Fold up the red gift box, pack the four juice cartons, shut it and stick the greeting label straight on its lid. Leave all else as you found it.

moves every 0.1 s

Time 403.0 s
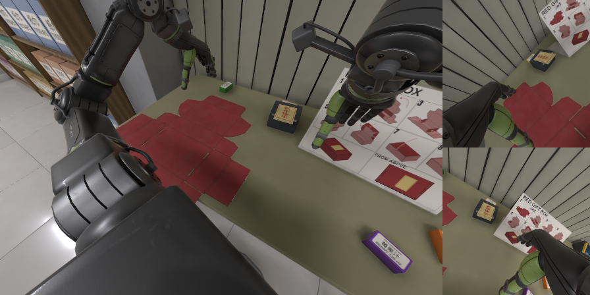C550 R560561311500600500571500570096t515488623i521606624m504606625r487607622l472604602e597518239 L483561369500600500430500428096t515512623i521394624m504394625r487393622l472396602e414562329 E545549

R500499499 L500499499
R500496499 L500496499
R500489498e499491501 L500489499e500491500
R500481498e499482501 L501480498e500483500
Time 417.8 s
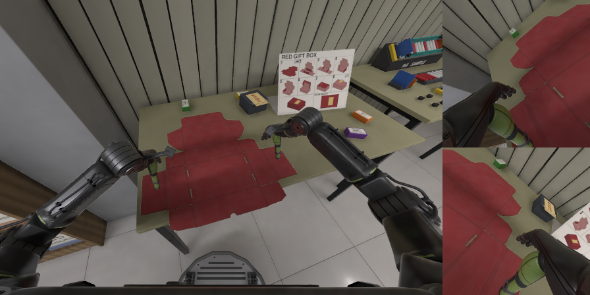C549 R554629358502600492473508596096t515488623i521606624m504606625r487607622l472604602e604595280 L440628326503600491527491404096t515512623i521394624m504394625r487393622l472396602e390603260 E500549

R500514498 L499514498
R500513498 L499513497
R499511497 L499512497
R499508498 L499509498
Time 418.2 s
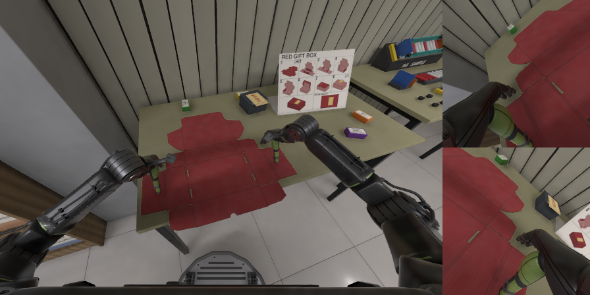C549 R553635357502600492473508596096t515488623i521606624m504606625r487607622l472604602e604598278 L440635325503600491527491404096t515512623i521394624m504394625r487393622l472396602e390604256 E500549

R500504499 L499505498
R500501499 L500502499
R500501499 L500502499
hold
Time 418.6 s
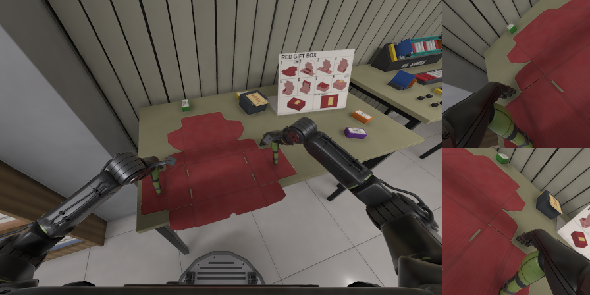C549 R553636357502600493473508596096t515488623i521606624m504607625r487607622l472604602e604598278 L440636325502600492527492404096t515512623i521394624m504394625r487393622l472396602e390605256 E500549

hold
R500501496501500501500 L502502498501500500500
R500502493502500501500 L505503496502499500500
R500503490503500501500 L509503494503499500500
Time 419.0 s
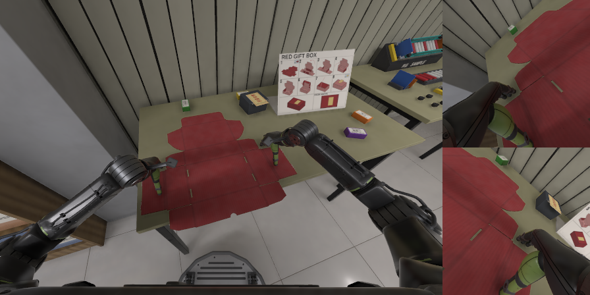C549 R553636356501600495473505596096t515488623i521606624m504608625r487607622l472604602e605599276 L440636325502600495528495404096t515512623i521394624m503393625r487393622l472396602e390605255 E500549

R500504489504500502500 L512503493504500501500m501500501
R500503491503500501500m500498501 L511503494504500501500
R500502495502500500500m501497501 L508502495m501502501
Rm501497501 L504501497501500500500
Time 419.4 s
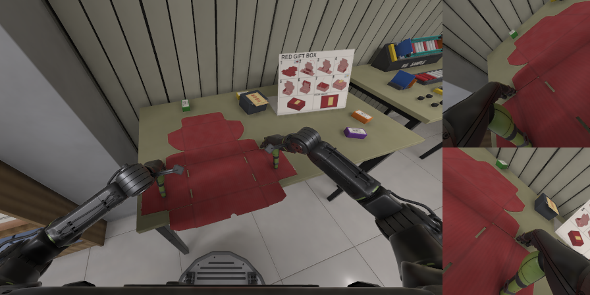C549 R553637353500600501473500596096t514488623i521606624m504607625r487607622l472604602e607600272 L444637323500600501528500404096t513512623i521394624m504392625r487393622l472396602e392608254 E500549

Rm500497501 Lm501502500
R500502498 Lt503501500m500502500
Rt502500500m500498500 Lt504501500m500501500
L501502498500500500500 B500499500
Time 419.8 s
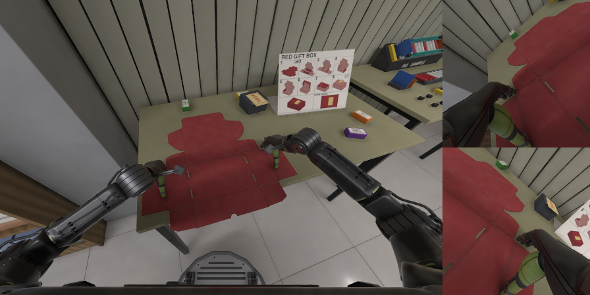C549 R553637353500600501473499596096t514487623i521606624m504606625r487607622l472604602e608600271 L444637323500600501528501404096t513512623i521394624m504394625r487393622l472396602e392608254 E500549

Lt505501500 B498491501
Rm500498500 B494477504
Lt506500500m500501500 B490463507
Rt502501500 Lt506499501 B487453508
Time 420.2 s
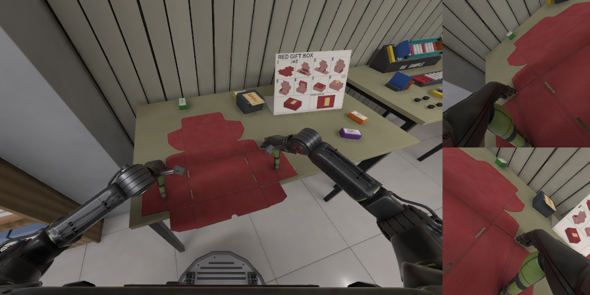C549 R555637353500600501473500596096t515487623i521606624m505606625r487607622l472604602e607600271 L445638323500600501528501404096t514514622i521394624m504392625r487393622l472396602e392608255 E500549

Lm500503500 B486448508
L503501499t506498501 B487451508
Rm499499501 B490459507
R496501500499500500500 Lt505498501m500499500 B493473505
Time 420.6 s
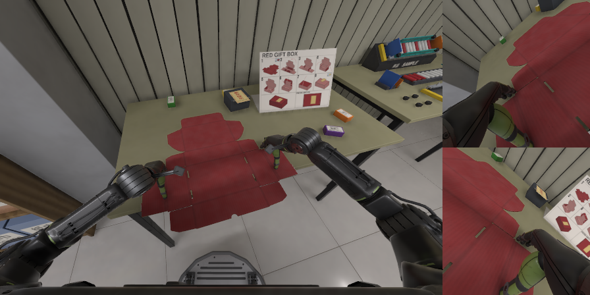C549 R552637354499600501473499596096t515488623i521606624m504606625r487607622l472604602e604600272 L444637323500600501528501404096t515513623i521394624m504395625r487393622l472396602e389608255 E500549

Rm499500501 B497489502
Lt504498501
Rt503501500
Rm500499500
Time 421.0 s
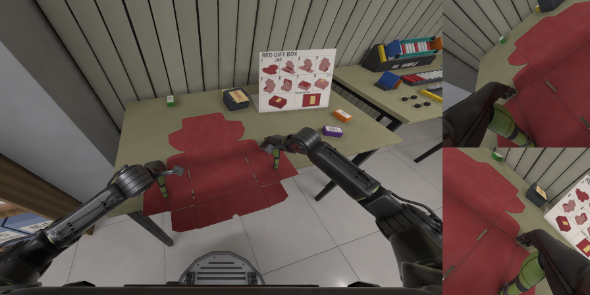C549 R553637353500600500473500596096t516489623i521606624m503606626r487607622l472604602e608600272 L445638323501600501528501404096t520514623i521394624m504393625r487393622l472396602e392608254 E500549

Rt502502500m501499500 Lt499496501
Rt502503501 Lt498496501m500500501
Rt501503501 Lt498495501
Rt500504501m500499500
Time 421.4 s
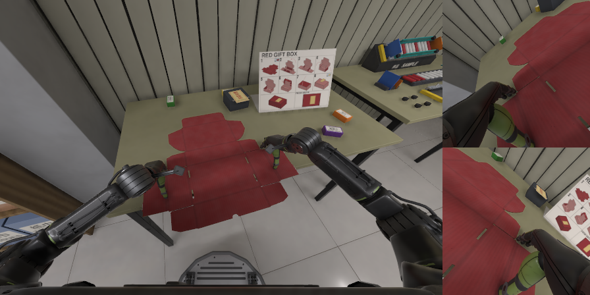C549 R553637353500600500473500596096t518489623i521606624m504607625r487607622l472604602e607600272 L444637323500600501528501404096t518513623i521394624m504393625r487393622l472396602e392608254 E500549

Rt499503501 Lt498496501m501501500
R500502500 Lt498496501
R500499500t499503500 L500499500t497496501
Rt498503500 Lm500501500
Rt498502500 L500500500
